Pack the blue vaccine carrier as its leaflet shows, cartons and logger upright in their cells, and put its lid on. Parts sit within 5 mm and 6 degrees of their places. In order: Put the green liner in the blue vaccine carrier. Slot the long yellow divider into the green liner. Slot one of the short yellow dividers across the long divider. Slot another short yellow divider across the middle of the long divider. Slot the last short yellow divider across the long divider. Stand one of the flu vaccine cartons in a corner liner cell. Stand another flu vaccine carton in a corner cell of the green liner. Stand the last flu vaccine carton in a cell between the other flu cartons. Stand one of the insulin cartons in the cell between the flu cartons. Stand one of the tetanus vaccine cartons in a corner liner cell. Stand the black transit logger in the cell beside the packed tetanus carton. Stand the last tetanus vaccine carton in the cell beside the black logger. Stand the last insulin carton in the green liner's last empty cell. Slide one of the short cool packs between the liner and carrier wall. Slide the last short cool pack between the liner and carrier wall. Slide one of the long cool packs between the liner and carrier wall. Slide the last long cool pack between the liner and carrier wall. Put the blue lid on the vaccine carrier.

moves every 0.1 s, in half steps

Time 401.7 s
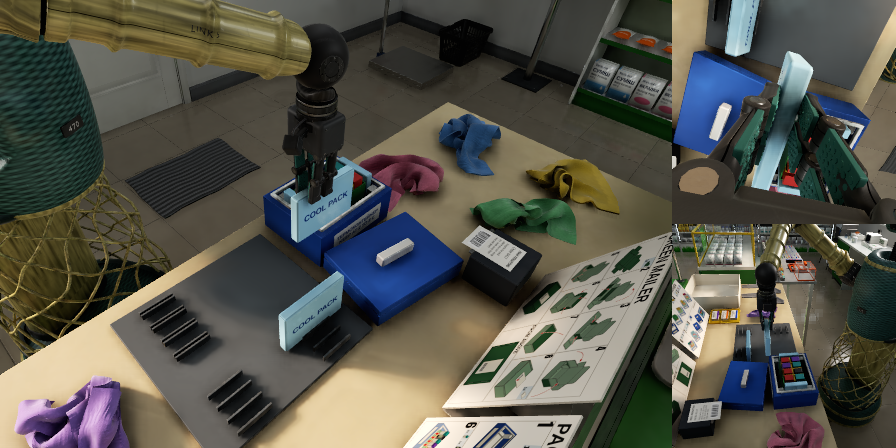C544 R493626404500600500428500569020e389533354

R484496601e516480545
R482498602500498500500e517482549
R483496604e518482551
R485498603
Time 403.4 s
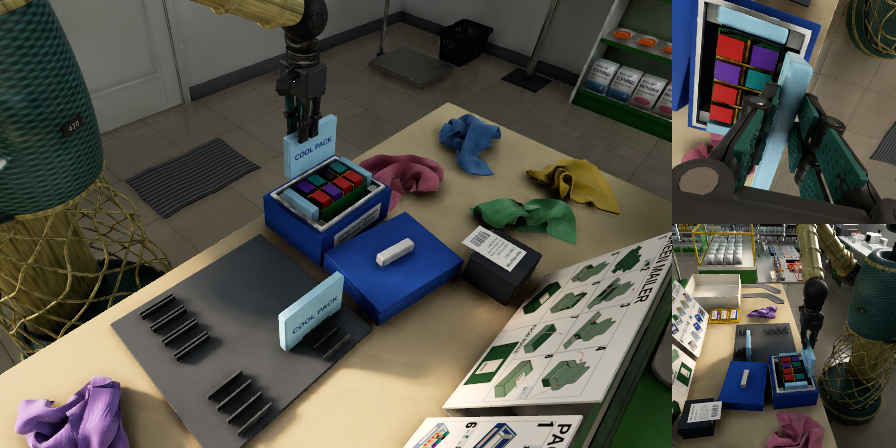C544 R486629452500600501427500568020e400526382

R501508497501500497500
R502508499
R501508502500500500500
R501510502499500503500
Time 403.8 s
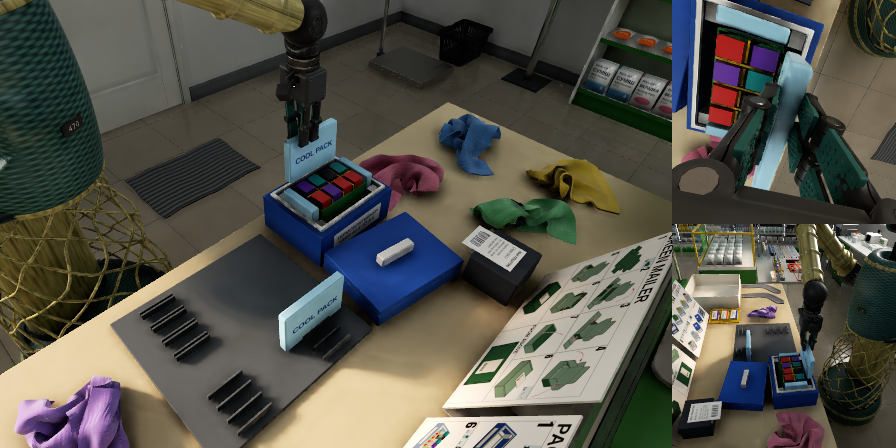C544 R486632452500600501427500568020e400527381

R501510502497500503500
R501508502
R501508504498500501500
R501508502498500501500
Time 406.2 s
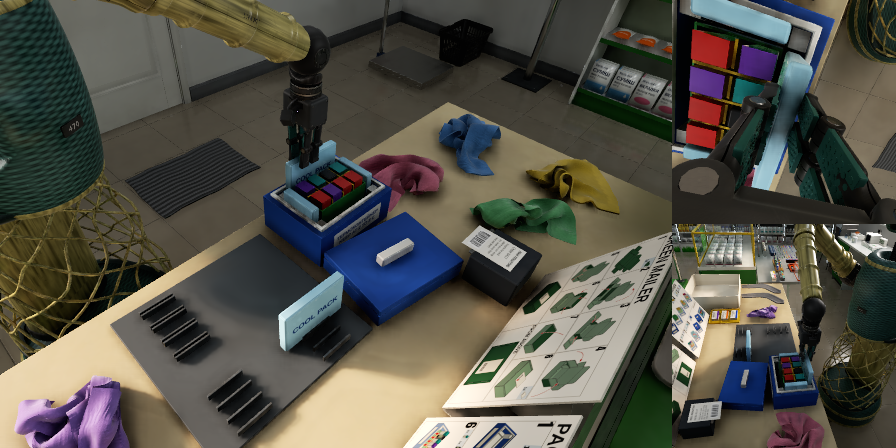C544 R486647452498600500427499568020e407533385

R493542494509500496500
R496532500
R498518501e508512493
R498506501
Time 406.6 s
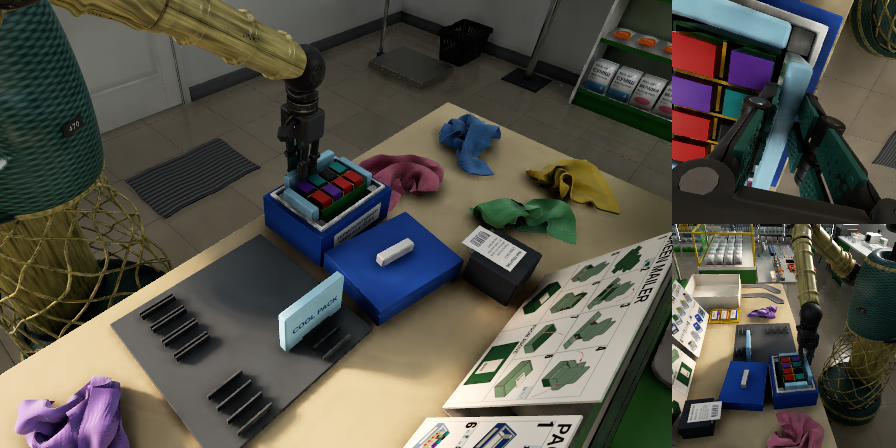C544 R486653452500600502427498568020e408535382

hold
hold
hold
R501500502500500500510
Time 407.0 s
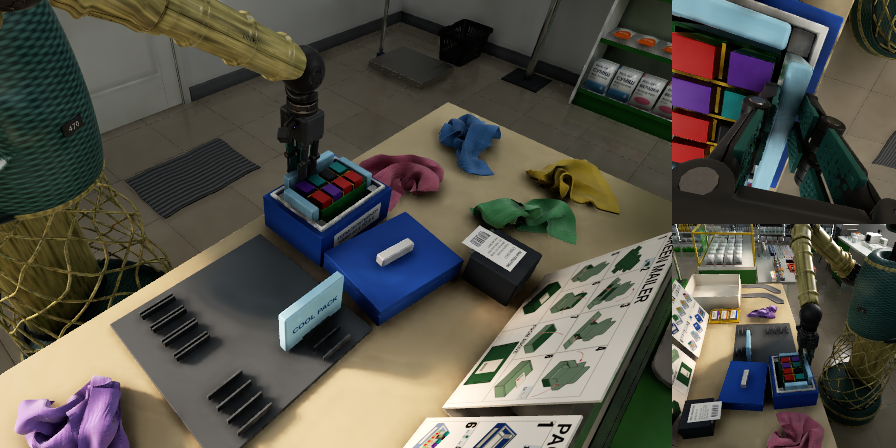C544 R486654452500600502427498568020e408536381

R500500500500500500506
hold
hold
R500488500
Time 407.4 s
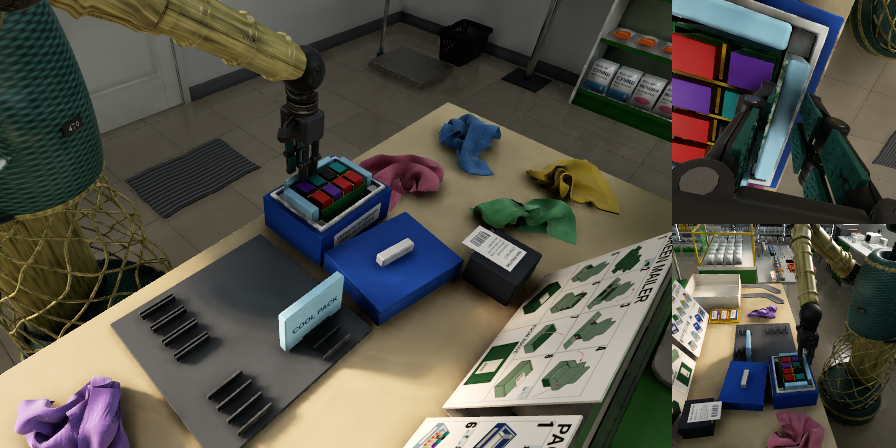C544 R486654452499600502427498568026e408536381

R501470497
R500464474
R502472439
R505484410500502500506e471502438
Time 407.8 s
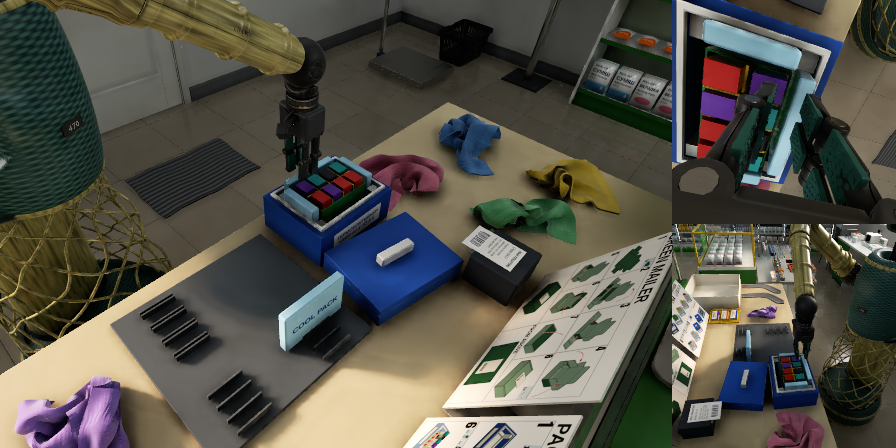C544 R486647443500600502427498568027e404533377

R505494399e471508434
R505502399e473510438
R506502401498500501500e473510442
R505502399e473510444
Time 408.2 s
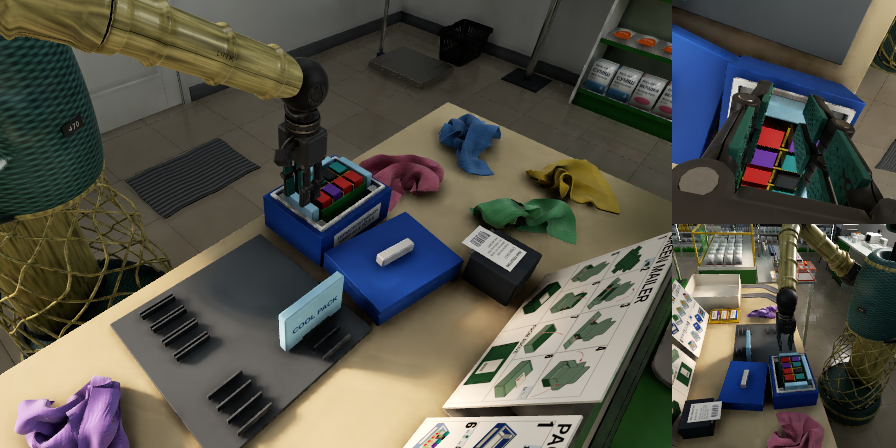C544 R487647421500600502427498569032e398535363

R505500399497502499500e471512445
R505500399
R505502399498502501500
R506500401
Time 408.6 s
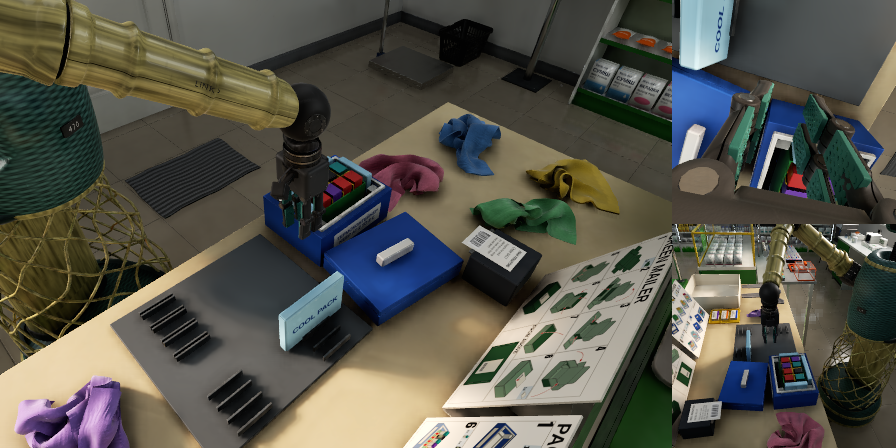C544 R488648399500600502428498570032e392538351

R506502401e474518452
R505500399497502499500e474520452
R502502398e474518457
R503502406e477516464
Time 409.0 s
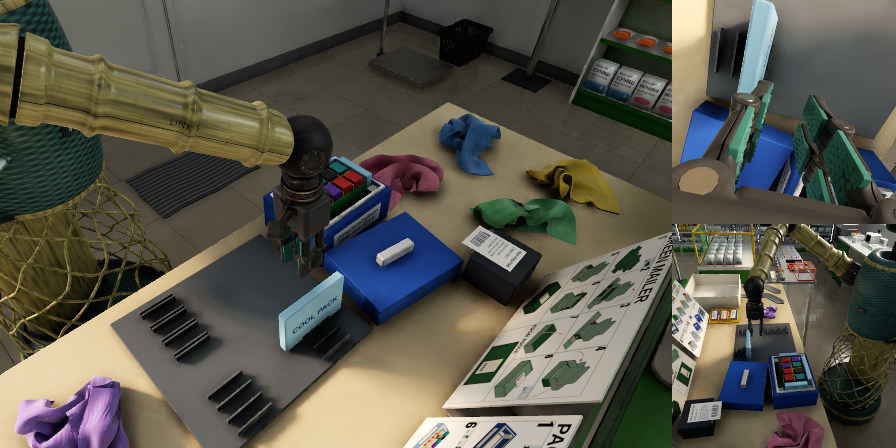C544 R489648377500600501429499570032e386542341

R506502418e484518470
R503508438e489516478
R502514462e497512488
R500514485498500501500e502508495
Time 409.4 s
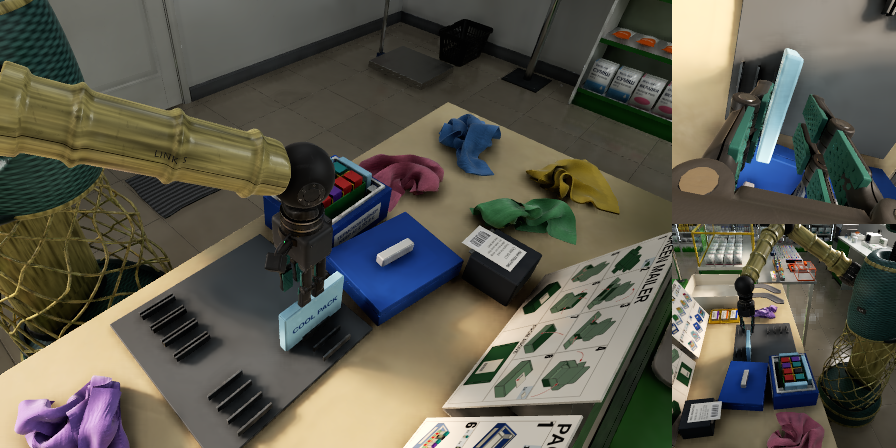C544 R490650365500600501429499570032e383546336

R501506497
hold
hold
R500518500
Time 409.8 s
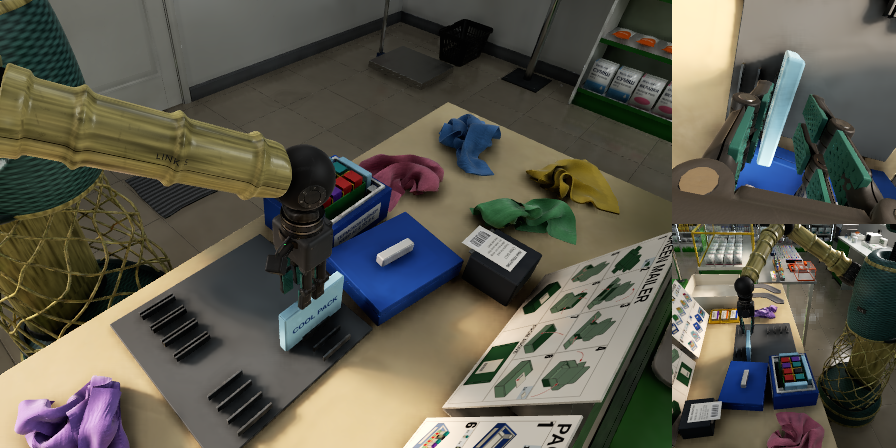C544 R490651365500600501429499570032e383546335

R501536502
R501542502
R501534502
R498524501
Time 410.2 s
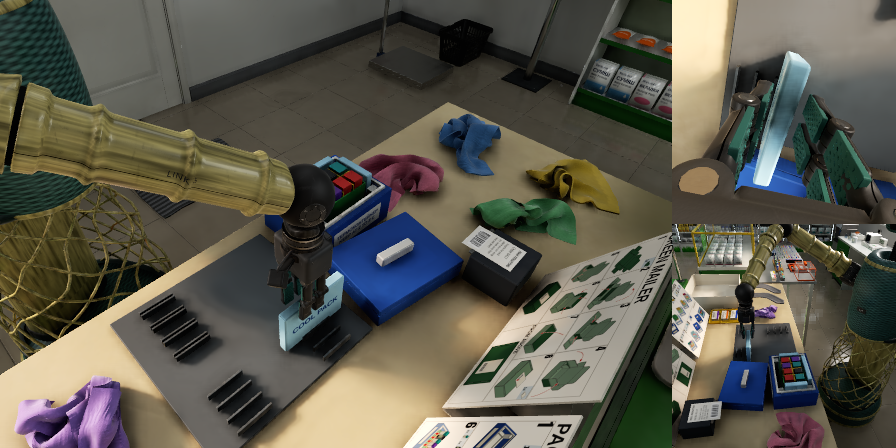C544 R490659365499600501429499570032e386549336

R498516501
hold
hold
R500498500500500500478
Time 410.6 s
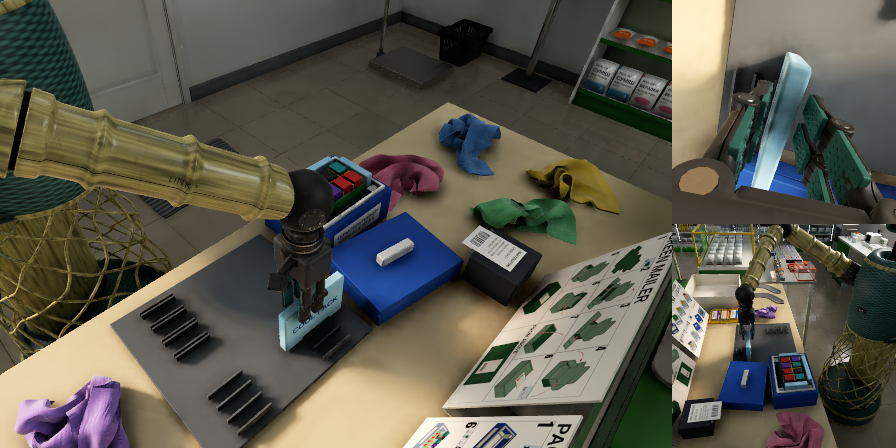C544 R490661365500600501429499570032e387550336

hold
hold
R499500503
R499496503
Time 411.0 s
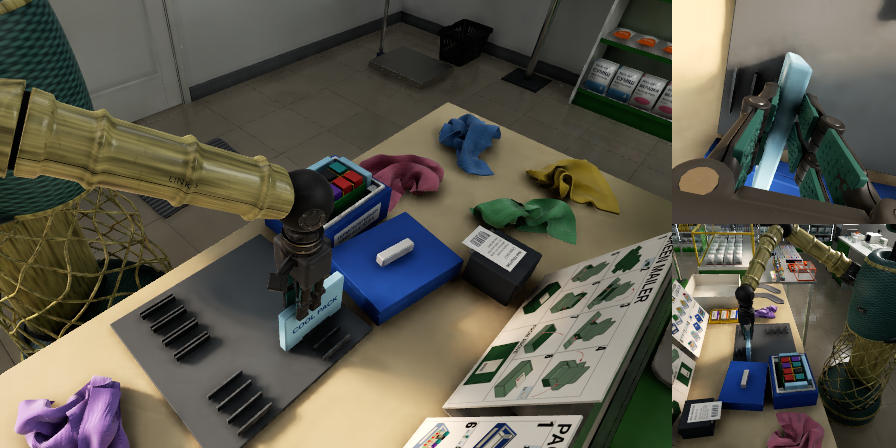C544 R490661365500600501429499570020e387550336

R499482503e491498495
R501462502
R501434502
R500412506
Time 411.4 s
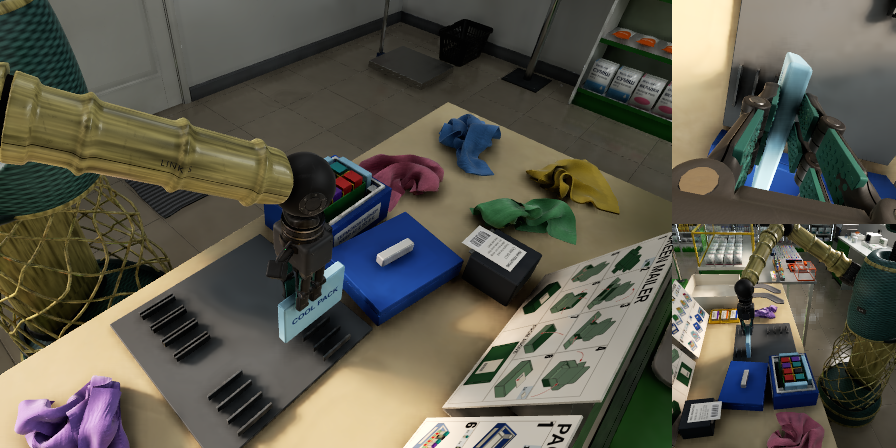C544 R490651365499600501429499570020e384547336

R506400519499500498500e479462513
R509402533e488466520
R516414552e502468532
R519428570e514470542
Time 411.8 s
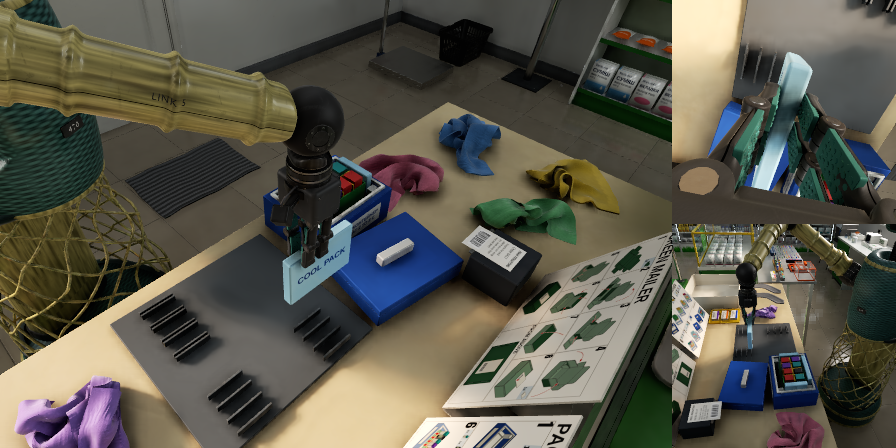C544 R492632373500600500429500570020e382539340

R524448587500498500500e528474549
R526466597e536482552
R527484601
R527494601
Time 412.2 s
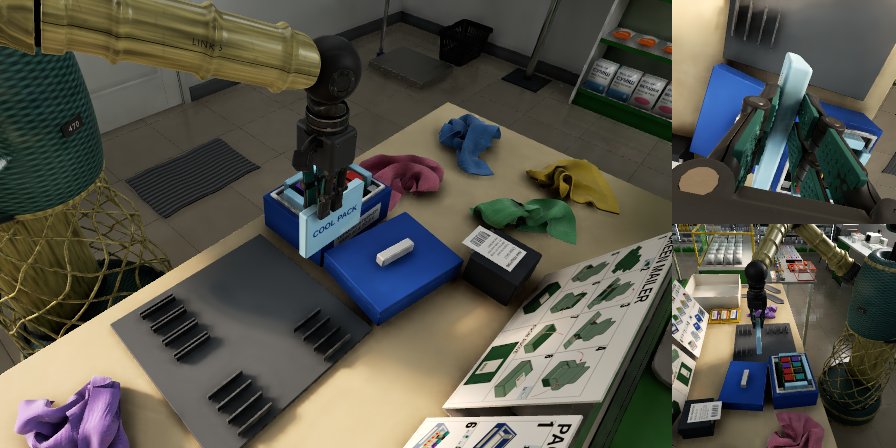C544 R498626394499600500428500570020e389535352

R527496601500498500500
R527498601e543500558
R528498603e542504556
R527498599e541504559
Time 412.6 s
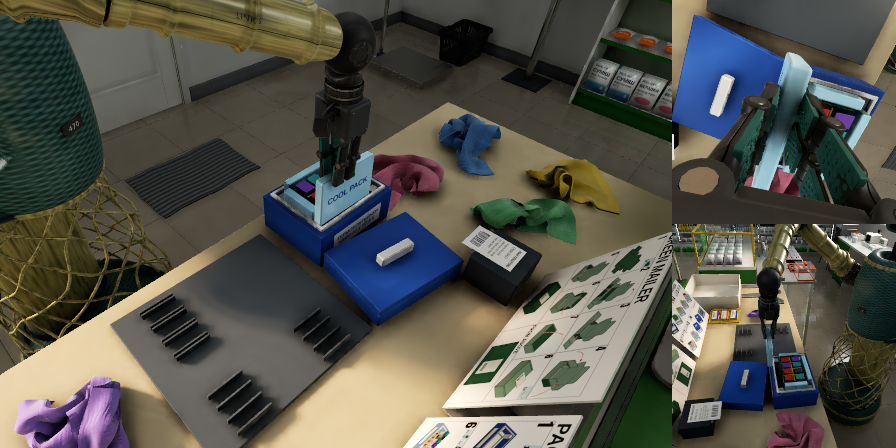C544 R504626416499600500428500569020e399534366

R524502592502498499500
R520504578
R513510553
R507514527
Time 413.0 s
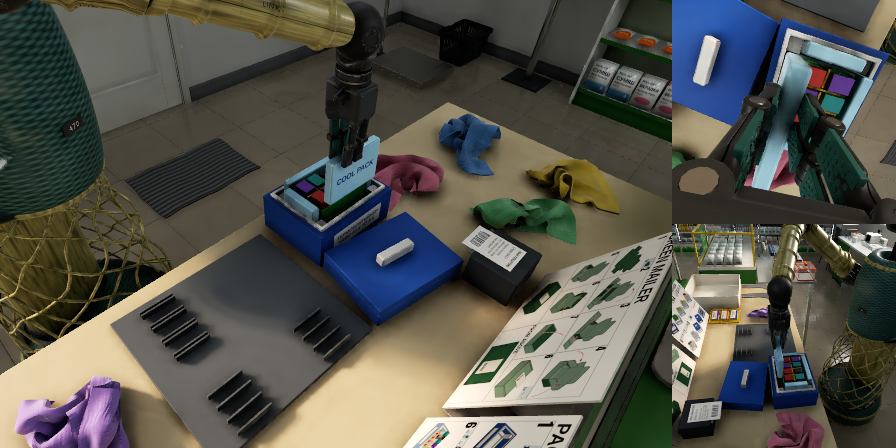C544 R508628430499600500427499568020e406535377

R502510510
hold
hold
R498500501
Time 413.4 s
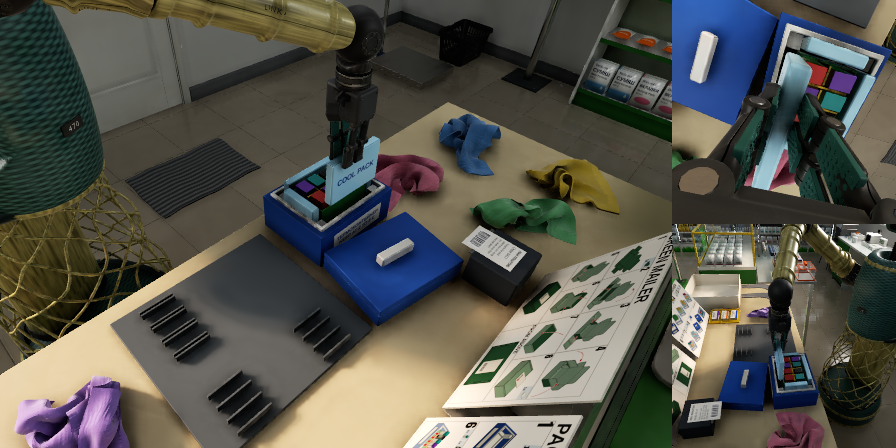C544 R508629431499600500427499568020e407536378

R498506501498500501500
R499510503
R500512504497500503500
R501518504495500504500
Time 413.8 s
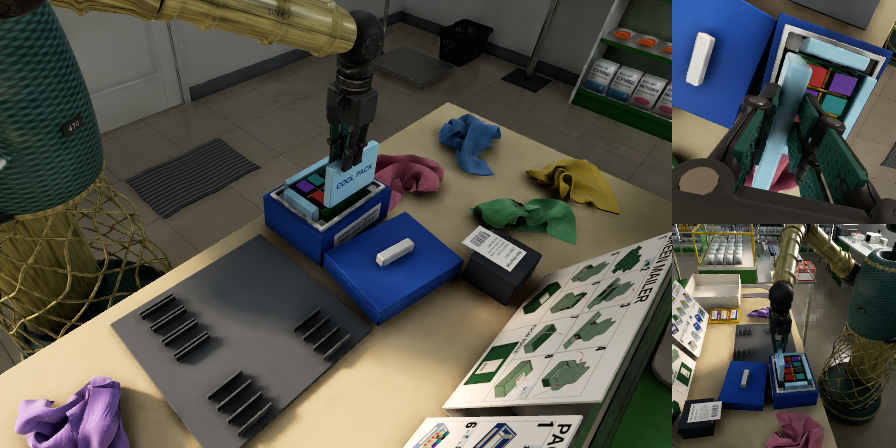C544 R508631431497600498427499568020e408537379

R504526505493500505500
R504526505493500505500e521518520
R504522505493500505500e519518516
R501518504
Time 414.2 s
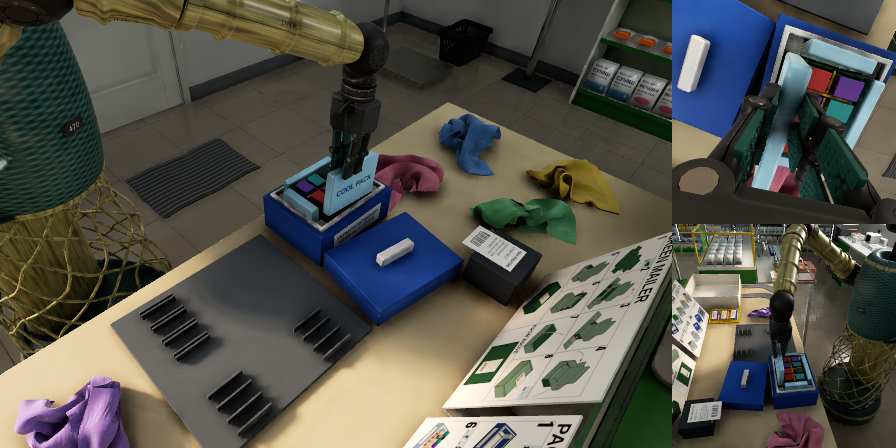C544 R509637432494600494427500568020e412540383

R501514502
R501510504
R505510507
R504512505
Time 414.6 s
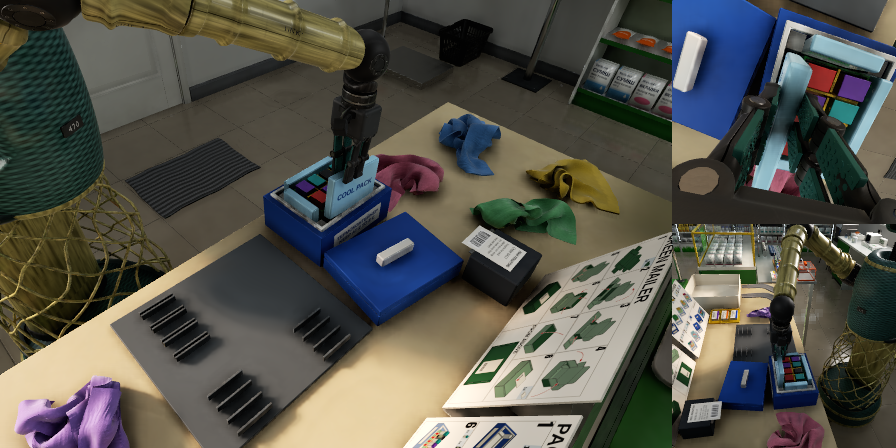C544 R510640433494600493427500568020e414542384

R501516502
R493524494505498496500
R489534489508498493500
R489542489507500491500
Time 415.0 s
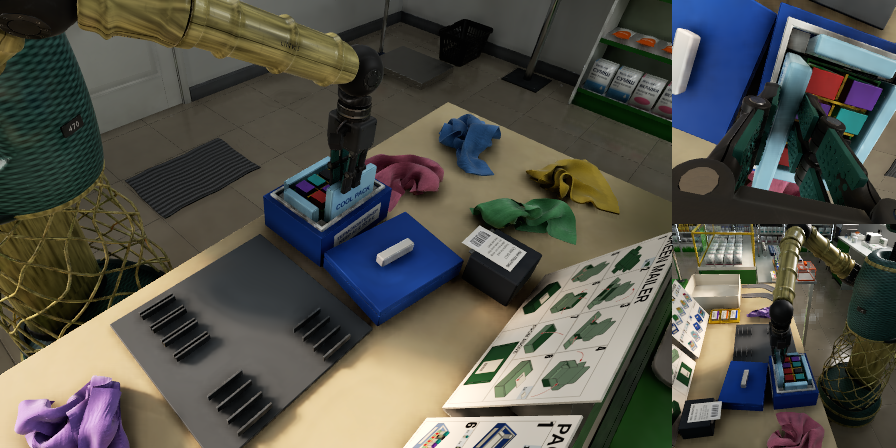C544 R509647432497600496427500568020e413543381

R493542492505500491500
R497532499
R498518501
R498506501
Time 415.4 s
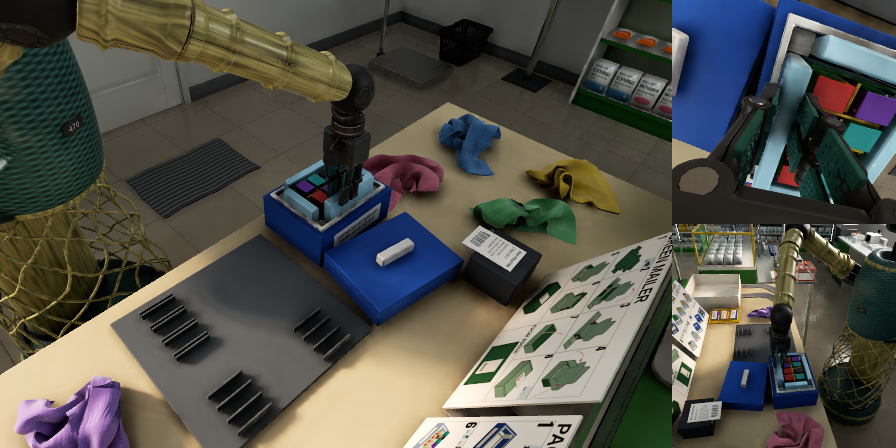C544 R508653431500600498427501568020e414544379

hold
hold
hold
R500500500500500500510
R500498500500500500506
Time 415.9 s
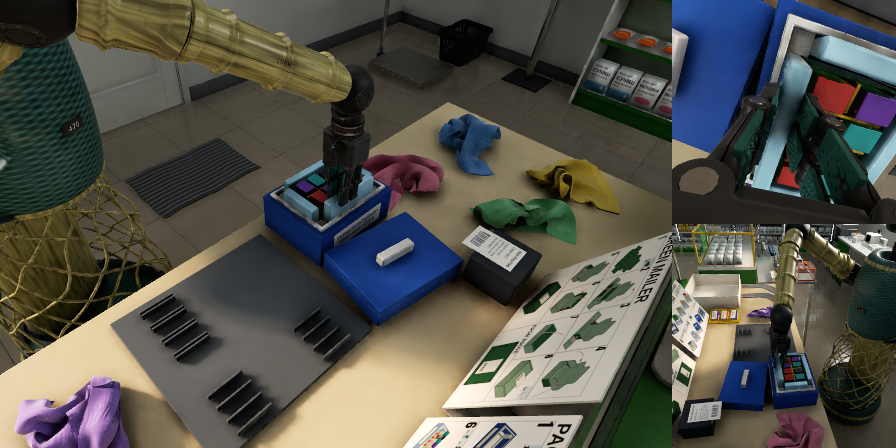C544 R508653431500600498427501568020e414544379

Re500504494
hold
R500498500
R502482499
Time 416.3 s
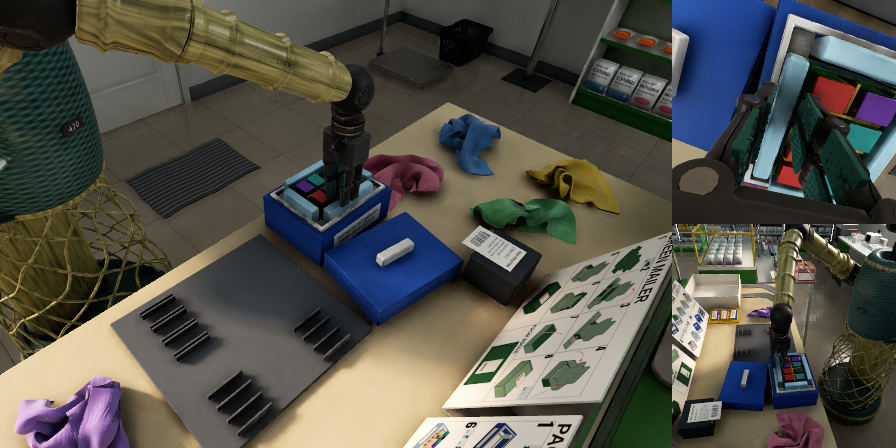C544 R508653431500600498427501568026e414545378

R509466494500502500500
R533466474500506500500
R559480453502512499516
R574496442503514501500e526542494
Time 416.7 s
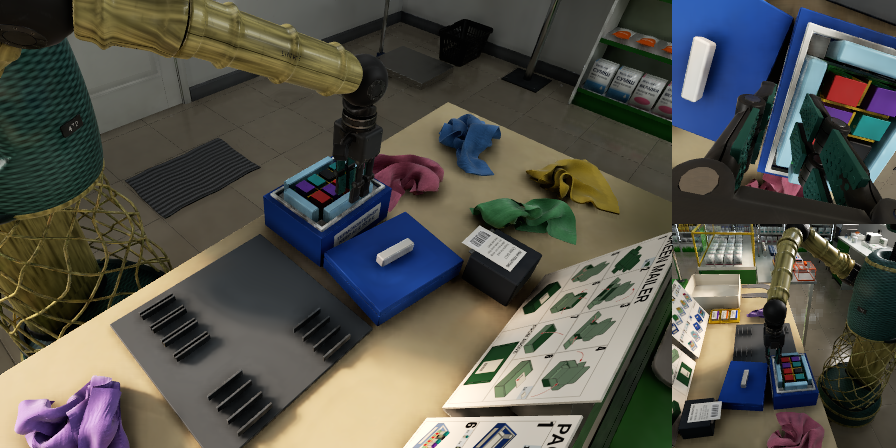C544 R513647427500600498429501570026e414546378

R578502441502514499500e531552496
R578504441500514500500e532554504
R574508442500514500500
R561524454499512498500
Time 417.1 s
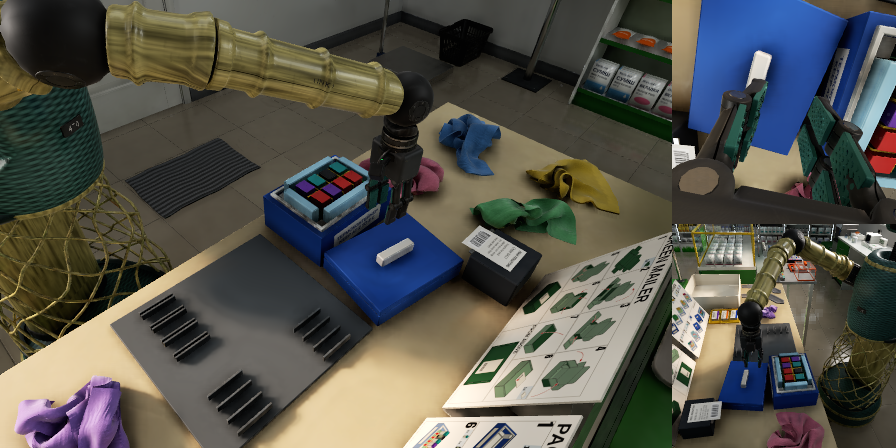C544 R531648413499600500438499578042e421557379

R543540468499508498500
R521538483
R505530496
R499516503
